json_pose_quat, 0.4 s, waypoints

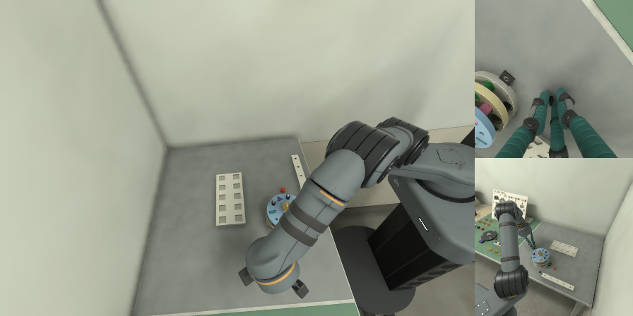R 565 125 19, -1 -32 -95, 3 95 -32, 16. Base. Camera 597 338 711, 3 -67 -74, -100 5 -9
{"arm": {"position": [0.565, 0.125, 0.019], "rotation": [0.001, -0.017, -0.987, 0.161], "gripper": 0.016}, "base": [0.000, 0.000, 0.000]}

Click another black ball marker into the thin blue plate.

{"arm": {"position": [0.565, 0.125, 0.018], "rotation": [0.002, -0.017, -0.987, 0.160], "gripper": 0.026}}
